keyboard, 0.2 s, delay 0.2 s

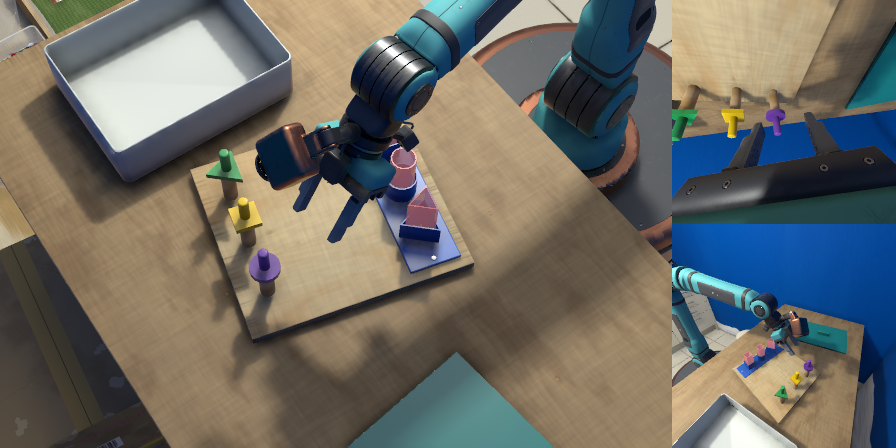R -23 1218 694, -42 81 -41, 70 0 -72, 56. Camera 1373, 0 87 49, 100 0 0

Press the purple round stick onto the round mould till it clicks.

> a6 s1
